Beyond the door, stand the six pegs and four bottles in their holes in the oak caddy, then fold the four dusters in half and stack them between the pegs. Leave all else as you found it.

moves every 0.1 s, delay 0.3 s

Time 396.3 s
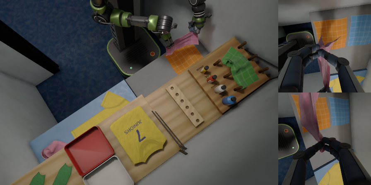C579 R540775379540587471542455421000t500490644i512501646m488502645e443730405 L580776402504600493537492408000t500492640i512479646m488482645e517725490

hold
hold
hold
hold
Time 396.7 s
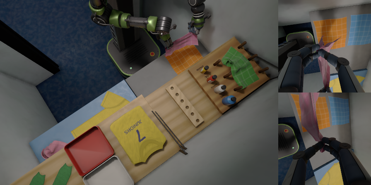C579 R540775379540587471542455421000t500490644i512501646m488502645e443730405 L580776402504600493537492408000t500492640i512479646m488482645e517725490

hold
hold
hold
hold
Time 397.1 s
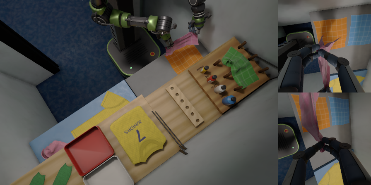C579 R540775379540587471542455421000t500490644i512501646m488502645e443730405 L580776402504600493537492408000t500492640i512479646m488482645e517725490

R503494499500501498500 L503494499499500498500
R506488497500502496500 L507487497498500497500
R512478494499503493500 L512477493497500494500
R516472492499504491500 L517470491496499492500
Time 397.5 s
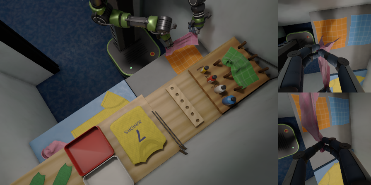C579 R541775379540587471541455421000t500490644i512501646m488502645e443730405 L580775402504600493537492408000t500492640i512479646m488482645e517725490

R519467490499505489500 L520465489495499490500
R520465490499505489500 L521464489495499490500
R520465490499505489500 L521464489494500490500
R520465490499505489500 L521464489495500490500
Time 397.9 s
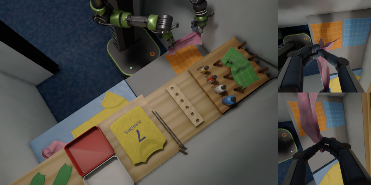C579 R546767376547583469534451420000t500490644i512501646m488502645e445730405 L586767399512599489537485408000t500492640i512479646m488482645e518726488

R520465490499505488500 L521463489494500490500
R519465490499505488500 L521463488495499490500
R520465490499505488500 L521463489495499490500i500514495
R519465490500506489500 L521464488495499490500
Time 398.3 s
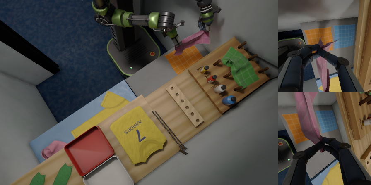C579 R553755373555576465523447419000t500490644i512501646m488502645e448729403 L593755395523596483535476410000t500492640i512479646m488482645e520727485

R518465490501506490500 L521464487496500492500
R516465490502507490500 L520464485498500493500
R514465491503508491500 L519464482501501496500
R512466491504509492500 L517465479503502498500
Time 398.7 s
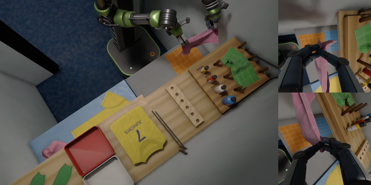C579 R560744369561569462511444418000t500490644i512501646m488502645e452729402 L601743391533592478533467411000t500492640i512479646m488482645e524728481

R511465491505510493500 L517465478505502499500
R511465491506510494500 L517465477506502500500
R511465491507510494500 L517465477506502500500
R510465491507510494500 L517465477506502500500
